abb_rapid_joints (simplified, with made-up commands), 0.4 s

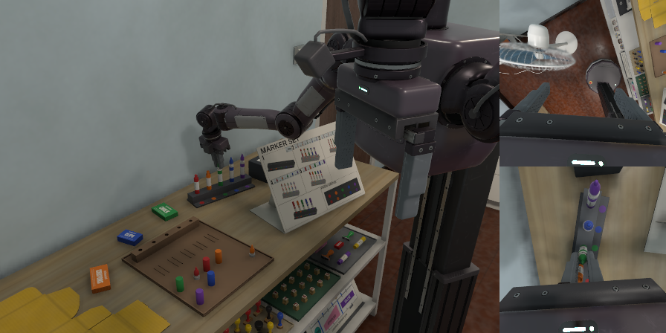R joints 11 35 50 49 -9 -84 101, 283 -732 926, -18 -10 -98, -50 86 0, 14. L joints -2 144 19 105 -84 55 119, 397 343 1416, 0 0 -100, 0 -100 0, 110. Torso joints 923. Base. Camera 670 701 1647, -30 -84 -44, -94 34 -1
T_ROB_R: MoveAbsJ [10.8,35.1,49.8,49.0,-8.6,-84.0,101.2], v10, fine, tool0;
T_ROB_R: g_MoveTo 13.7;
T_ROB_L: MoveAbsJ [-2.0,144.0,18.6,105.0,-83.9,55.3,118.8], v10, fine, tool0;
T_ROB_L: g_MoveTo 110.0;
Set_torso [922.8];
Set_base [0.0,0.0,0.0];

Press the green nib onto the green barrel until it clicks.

T_ROB_R: MoveAbsJ [10.7,35.0,49.7,48.9,-8.5,-83.7,101.2], v10, fine, tool0;
T_ROB_R: g_MoveTo 26.2;
